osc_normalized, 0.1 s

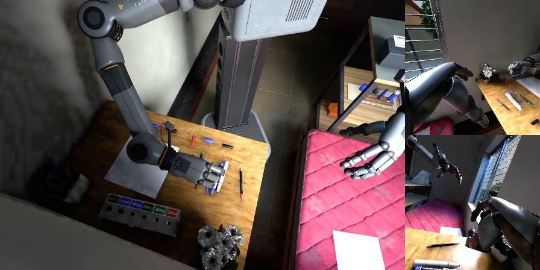R 475 -280 152, 13 61 -78, 66 53 53, 9, tips 17 29 107, 26 64 109, 6 44 75, -13 40 66. L 522 45 265, -21 -60 -77, -83 52 -18, 96, tips 17 13 122, 29 -106 123, 6 -107 125, -18 -107 121. Base. Camera 686 -356 754, -50 10 -86, 21 98 -1

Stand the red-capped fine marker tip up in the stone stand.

[0.039, 0.062, -0.048, -0.077, 0.054, 0.051, 0.81, 0.000, 0.000, 0.000, 0.000, 0.000, 0.000, 0.000, 0.000, 0.000, 0.000, 0.000, 0.000, 0.000, 0.000, 0.000, 0.000, 0.000, 0.000, -1.00, 0.000, 0.000, 0.000, 0.000, 0.000, 0.000, 0.000, 0.000, 0.000, 0.000, 0.000, 0.000, 0.000, 0.000, 0.000]
